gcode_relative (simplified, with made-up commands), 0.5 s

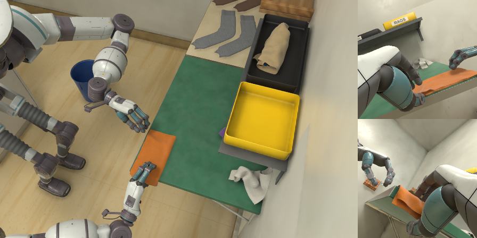R 771 -104 791, 18 94 -30, 5 30 95, 62, tips 21 17 153, 30 99 154, 5 99 154. L 670 56 841, 62 -27 -74, -76 0 -65, 20, tips 21 -38 153, 30 -78 155, 6 -78 154. Base. Camera 1062 -535 1918, -19 53 -83, 95 32 -1

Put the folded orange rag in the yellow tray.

T1 G91 G1 X-0.2 Y0.7 Z8.5 A0.0 B0.0 C0.0 S62.6
